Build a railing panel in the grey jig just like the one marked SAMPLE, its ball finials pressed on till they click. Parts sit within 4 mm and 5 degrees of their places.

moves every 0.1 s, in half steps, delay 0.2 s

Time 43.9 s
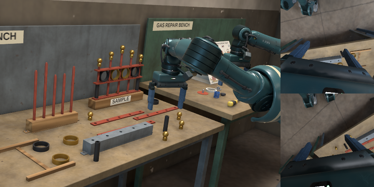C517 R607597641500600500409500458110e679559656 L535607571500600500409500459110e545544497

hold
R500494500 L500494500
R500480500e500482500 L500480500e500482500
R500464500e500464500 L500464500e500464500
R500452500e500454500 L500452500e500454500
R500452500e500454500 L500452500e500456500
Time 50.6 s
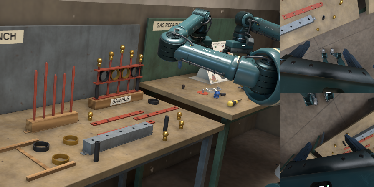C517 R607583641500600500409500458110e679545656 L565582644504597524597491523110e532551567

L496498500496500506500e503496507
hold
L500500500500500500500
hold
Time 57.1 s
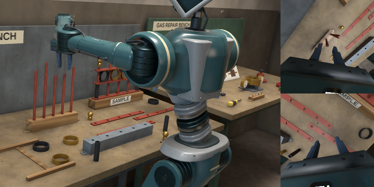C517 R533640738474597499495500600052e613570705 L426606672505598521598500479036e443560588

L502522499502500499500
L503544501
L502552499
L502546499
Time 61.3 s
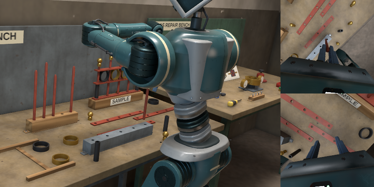C517 R533640738474597499495500600052e613570705 L524604668505598521598499478011e463556609

hold
hold
hold
hold
L500500500
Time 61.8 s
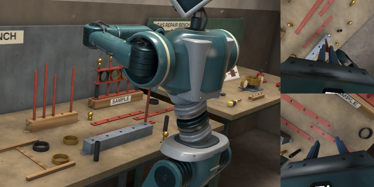C517 R533640738474597499495500600052e613570705 L524606668506598521598499478011e463557609

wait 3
L501504497
L501510497
L501514497
L501512497
L500510500
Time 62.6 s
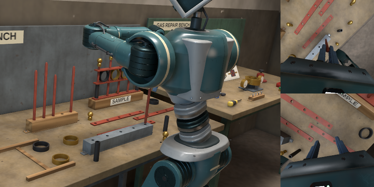C517 R533640738474597499495500600052e613570705 L524607667506598521598499478011e463558609

L500510500
hold
hold
hold
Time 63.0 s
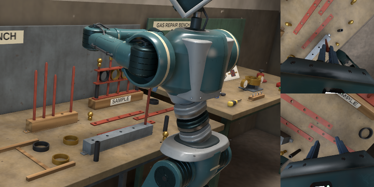C517 R533640738474597499495500600052e613570705 L524610667506598521598499478011e463559609

L500516500
L498532501
L500536500
L500528500
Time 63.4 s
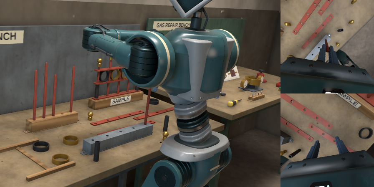C517 R533640738474597499495500600052e613570705 L524613667506598521598499478011e463561609

L500524500
L500518500
L500510500
hold
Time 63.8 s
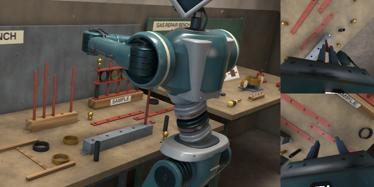C517 R533640738474597499495500600052e613570705 L524619667506598521598499478011e463564609

hold
L500500500500500500523
hold
hold
hold
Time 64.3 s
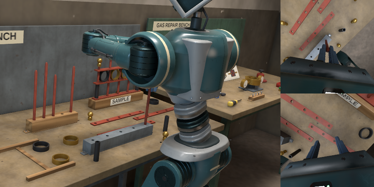C517 R533640738474597499495500600052e613570705 L524619667506598521598499478017e463564609

hold
hold
hold
hold
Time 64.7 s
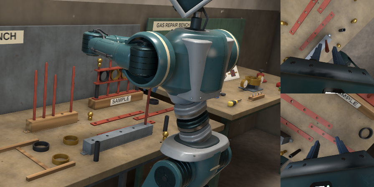C517 R533640738474597499495500600052e613570705 L524619667506598521598499478034e463564609

L500472500
L499444498
L490440498500494500500
L475452499500488500500
